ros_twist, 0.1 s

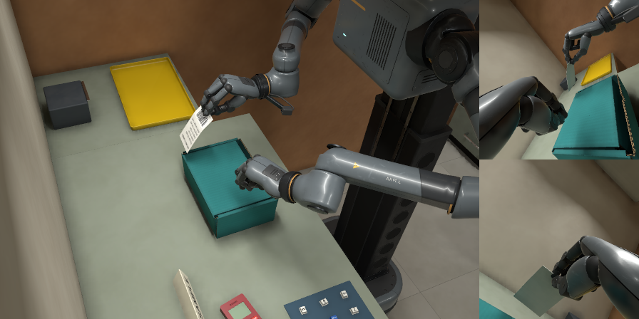R 474 -108 203, 82 -2 -57, 57 -1 82, 0, tips 17 41 121, 24 52 124, 6 51 124, -14 43 56. L 465 106 150, 24 -44 -87, -41 77 -50, 0, tips 16 -49 121, 24 -53 125, 6 -49 124, -14 -43 57. Base. Camera 837 774 979, -33 -63 -70, -91 42 5

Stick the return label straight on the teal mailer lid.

right_twist: {linear: {x: -0.029, y: 0.235, z: -0.037}, angular: {x: 0.00, y: 0.00, z: 0.00}}
right_gripper: {position: 0.000}
right_thumb: {thumb_x: 0.000, thumb_y: 0.000, thumb_z: 0.000}
right_index: {index_x: 0.000, index_y: 0.000, index_z: 0.000}
right_middle: {middle_x: 0.000, middle_y: 0.000, middle_z: 0.000}
right_ring: {ring_x: 0.000, ring_y: 0.000, ring_z: 0.000}
left_twist: {linear: {x: 0.000, y: 0.000, z: 0.000}, angular: {x: 0.00, y: 0.00, z: 0.00}}
left_gripper: {position: 0.000}
left_thumb: {thumb_x: 0.000, thumb_y: 0.000, thumb_z: 0.000}
left_index: {index_x: 0.000, index_y: 0.000, index_z: 0.000}
left_middle: {middle_x: 0.000, middle_y: 0.000, middle_z: 0.000}
left_ring: {ring_x: 0.000, ring_y: 0.000, ring_z: 0.000}
cmd_vel: {linear: {x: 0.000, y: 0.000}, angular: {z: 0.00}}
